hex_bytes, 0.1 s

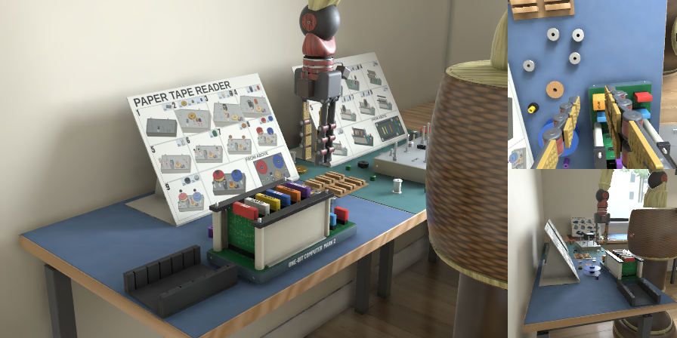R 130 385 1262, -1 100 -1, 70 0 -72, 34. Base. Camera 538, 0 32 95, 100 1 0

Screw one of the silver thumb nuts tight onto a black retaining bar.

8AC784874800800800BE4800800800
